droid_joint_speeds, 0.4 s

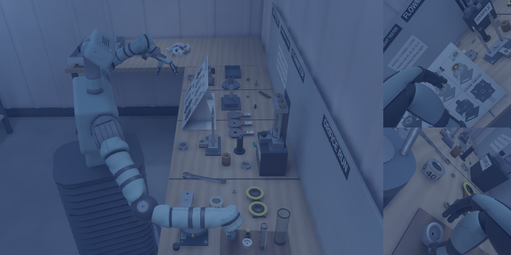R joints 15 58 8 64 121 -100 -48, 416 -534 46, 0 0 -100, 57 82 0, 47, tips 13 9 104, 20 69 105, 5 70 105. L joints 18 79 16 124 117 -102 50, 399 346 308, 0 0 -100, -94 34 0, 81, tips 13 10 103, 18 -89 104, 3 -90 105. Torso joints 284. Base. Camera 51 -1377 1148, 22 80 -56, 96 -29 -4

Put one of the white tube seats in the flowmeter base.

[0.02, -0.08, -0.01, -0.11, -0.08, 0.05, -0.13, 0.41, 0.000, 0.000, 0.000, 0.000, 0.000, 0.000, 0.000, 0.000, 0.000, 0.00, 0.00, 0.00, 0.00, 0.00, 0.00, 0.00, 0.00, 0.000, 0.000, 0.000, 0.000, 0.000, 0.000, 0.000, 0.000, 0.000, 0.000, 0.000, 0.000, 0.000]
